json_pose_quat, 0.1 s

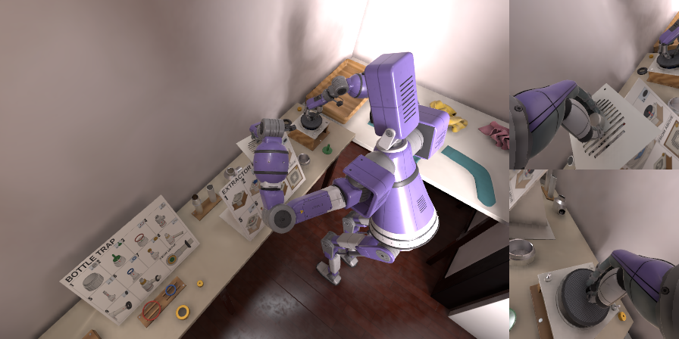R 517 -116 986, 0 0 -100, 71 71 0, 8, tips 15 34 124, 24 57 125, 6 56 125, -10 42 56. L 445 300 1184, 0 0 -100, -96 30 0, 24, tips 14 -25 124, 24 -63 125, 6 -65 125, -10 -43 56. Base. Camera -111 815 2097, 43 -37 -82, -67 -74 -2
{"right": {"position": [0.517, -0.116, 0.986], "rotation": [0.001, -0.382, -0.924, -0.001], "gripper": 0.008, "thumb": [0.015, 0.034, 0.124], "index": [0.024, 0.057, 0.125], "middle": [0.006, 0.056, 0.125], "ring": [-0.010, 0.042, 0.056]}, "left": {"position": [0.445, 0.300, 1.184], "rotation": [0.000, -0.593, 0.805, 0.000], "gripper": 0.024, "thumb": [0.014, -0.025, 0.124], "index": [0.024, -0.063, 0.125], "middle": [0.006, -0.065, 0.125], "ring": [-0.010, -0.043, 0.056]}, "base": [0.000, 0.000, 0.000]}

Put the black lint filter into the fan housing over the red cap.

{"right": {"position": [0.516, -0.116, 0.973], "gripper": 0.000, "thumb": [0.016, 0.046, 0.119], "index": [0.022, 0.050, 0.122], "middle": [0.005, 0.051, 0.122], "ring": [-0.010, 0.041, 0.057]}, "left": {"rotation": [0.000, -0.592, 0.806, 0.000], "gripper": 0.009, "thumb": [0.015, -0.038, 0.121], "index": [0.022, -0.056, 0.123], "middle": [0.006, -0.059, 0.123]}}
